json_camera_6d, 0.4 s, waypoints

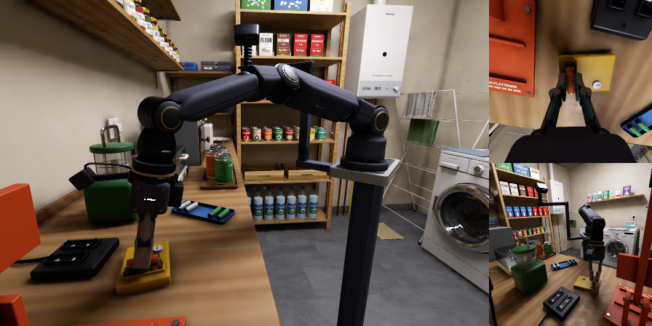R -167 150 375, -19 97 17, -32 -22 92, 13. Camera 288, 0 -97 -24
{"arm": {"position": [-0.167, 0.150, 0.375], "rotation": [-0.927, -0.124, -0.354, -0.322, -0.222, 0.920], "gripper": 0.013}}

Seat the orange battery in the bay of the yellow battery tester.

{"arm": {"position": [-0.167, 0.160, 0.377], "rotation": [-0.925, -0.128, -0.357, -0.322, -0.229, 0.919], "gripper": 0.000}}
